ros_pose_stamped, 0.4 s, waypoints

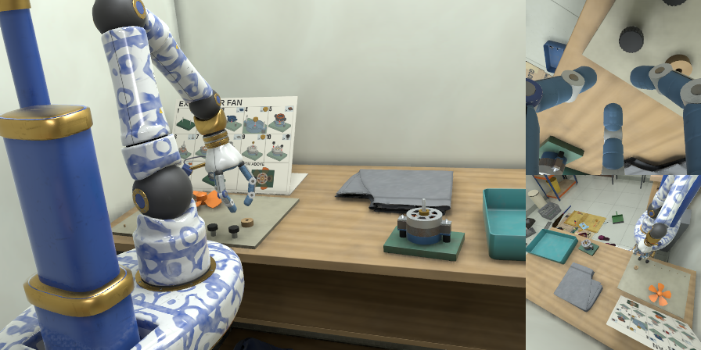R 347 42 101, 0 -22 -98, 98 20 -5, 33, tips 0 -24 146, 21 12 146, -22 12 147. Base. Camera -686 -712 595, 80 52 -32, 51 -85 -10
pose: {position: {x: 0.3475, y: 0.0420, z: 0.1013}, orientation: {x: 0.625, y: 0.773, z: -0.085, w: 0.068}}
gripper: {position: 0.0334}
thumb: {thumb_x: 0.0000, thumb_y: -0.0244, thumb_z: 0.1462}
index: {index_x: 0.0214, index_y: 0.0125, index_z: 0.1464}
middle: {middle_x: -0.0217, middle_y: 0.0122, middle_z: 0.1468}
base: {forward: 0.0000, left: 0.0000, turn_left: 0.000}

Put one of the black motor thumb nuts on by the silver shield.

pose: {position: {x: 0.3425, y: 0.0631, z: 0.0680}, orientation: {x: 0.623, y: 0.783, z: -0.007, w: 0.001}}
gripper: {position: 0.0332}
thumb: {thumb_x: 0.0000, thumb_y: -0.0240, thumb_z: 0.1462}
index: {index_x: 0.0212, index_y: 0.0118, index_z: 0.1467}
middle: {middle_x: -0.0211, middle_y: 0.0125, middle_z: 0.1469}
